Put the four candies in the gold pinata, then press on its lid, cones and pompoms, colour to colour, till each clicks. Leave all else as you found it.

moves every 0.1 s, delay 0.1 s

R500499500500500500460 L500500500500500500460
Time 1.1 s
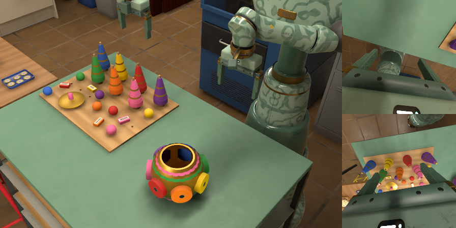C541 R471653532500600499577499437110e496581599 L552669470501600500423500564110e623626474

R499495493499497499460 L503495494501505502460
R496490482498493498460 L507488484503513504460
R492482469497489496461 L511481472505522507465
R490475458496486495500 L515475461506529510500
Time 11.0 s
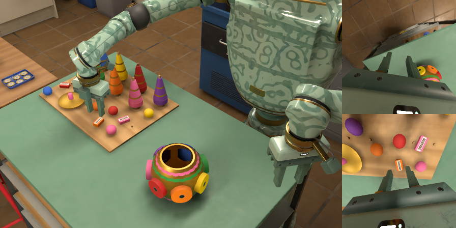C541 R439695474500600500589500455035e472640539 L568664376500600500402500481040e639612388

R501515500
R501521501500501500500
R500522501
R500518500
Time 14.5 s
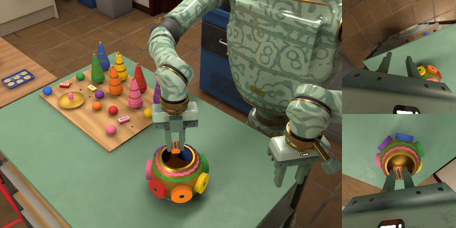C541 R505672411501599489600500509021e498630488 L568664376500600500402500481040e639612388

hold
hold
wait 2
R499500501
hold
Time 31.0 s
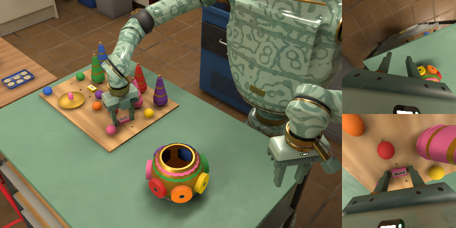C541 R461707476500600500586500550038e475649548 L568664376500600500402500481040e639612388

hold
hold
hold
R500489500
R501479498
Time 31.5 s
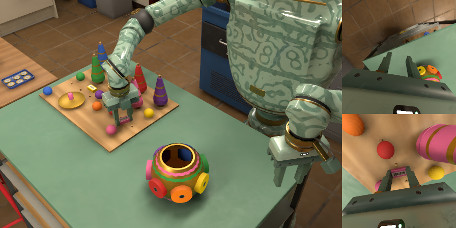C541 R461707476500600500586500550037e475649548 L568664376500600500402500481040e639612388

R506476489499500499500
R513478478
R520475466498500499500
R524473458497500498500
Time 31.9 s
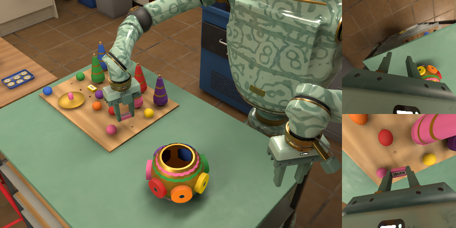C541 R464696469501600499586500550037e474646544 L568664376500600500402500481040e639612388

R527472454496501498500e504492461
R528473453496501499500e507492458
R530475454497501499500e510490458
R531476454497502499500e512488458
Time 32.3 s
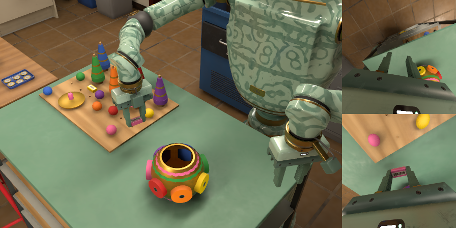C541 R476685449503600494587500549037e475642527 L568664376500600500402500481040e639612387

R532478454497503499500e515488458
R533481455497504499500
R534483455498505499500
R535485455498506499500
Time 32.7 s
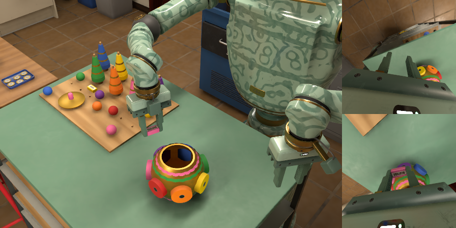C541 R491676429505599491589500545037e482636508 L568664376500600500402500481040e639612387

R534487458498506500500
R530491463499506500500
R520499475499505500500
R511505486499503500500
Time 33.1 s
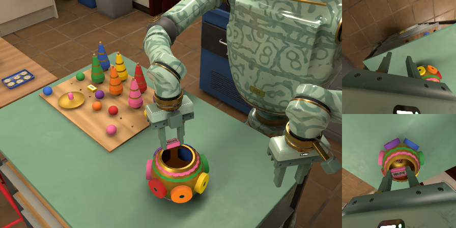C541 R505671412505599490593499537037e495630491 L568664376500600500402500481040e639612387

R503505495
hold
hold
hold
hold
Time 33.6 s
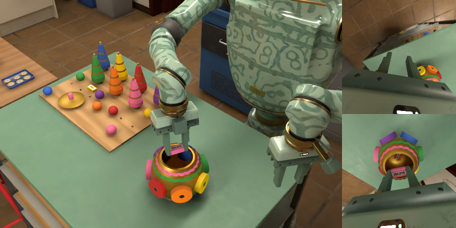C541 R506673410504599489594500535037e499630488 L568664376500600500402500481040e639612387

hold
hold
R500499501
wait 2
R501512500
R502526498
R503537496
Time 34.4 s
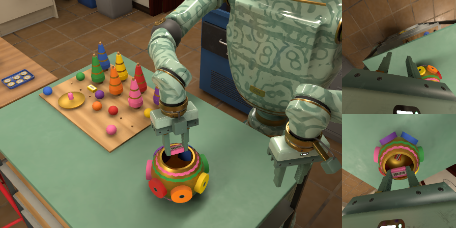C541 R506675410504599489594500535037e499631488 L568664376500600500402500481040e639612387

R502541496
R502536497
R502526498500500501510
R502514499500500500509
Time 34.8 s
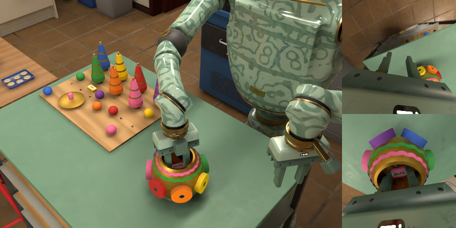C541 R507690408505599489594499535037e503638487 L568664376500600500402500481040e639612387

hold
hold
hold
hold
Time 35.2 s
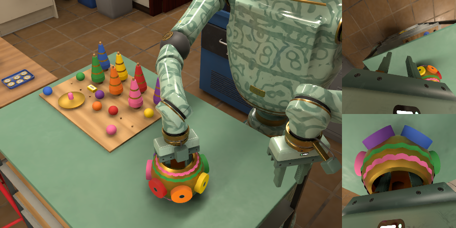C541 R507695408505599489594499535046e505640486 L568664376500600500402500481040e639612387

hold
R499485502
R499470503
R499459505
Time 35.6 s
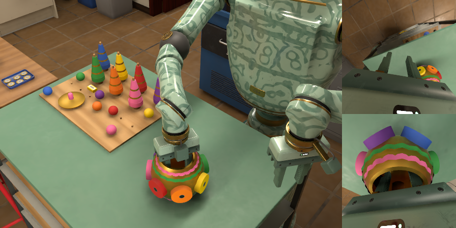C541 R507694408505599489594499535046e504639487 L568664376500600500402500481040e639612387

R498456506
R496462507
R493473510500499501490
R483484519500496502500
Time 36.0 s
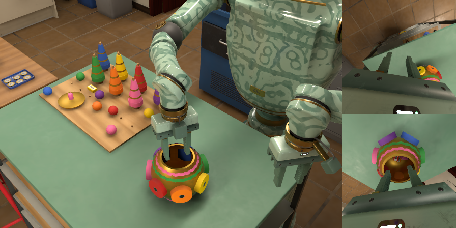C541 R506675410504599489594500535046e499632488 L568664376500600500402500481040e639612387

R472492530500493503500
R463500540500491503500
R458504545501491504500
R456507547502492504500
